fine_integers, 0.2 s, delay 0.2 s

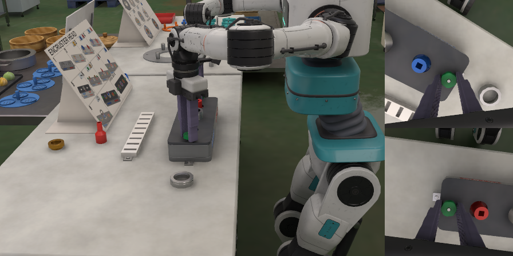R 403 -73 73, 0 0 -100, 3 100 0, 30. L 404 228 73, 0 0 -100, -61 79 0, 30. Base. Camera 249 1441 633, 11 -91 -41, -99 -10 -4
40261,-7270,7302,-404,-31413,19,3033,40408,22776,7319,-10160,29667,24,3027,0,0,0

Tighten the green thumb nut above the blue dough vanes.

40324,-7293,7302,-12425,-28846,2,2044,40266,22627,7317,2220,31277,-16,2040,-1,5,0
